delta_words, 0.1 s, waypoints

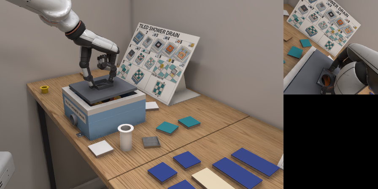R -136 340 880, 4 100 1, 82 -4 58, 33, tips 21 29 177, 21 102 178, 9 64 89, -14 61 79, -31 59 72. Base. Camera 492, 0 41 91, 100 -1 0

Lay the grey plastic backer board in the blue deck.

R right 2 away 1 tipright 1 close 16t501521496i502480496m500500500r500500500l501499501
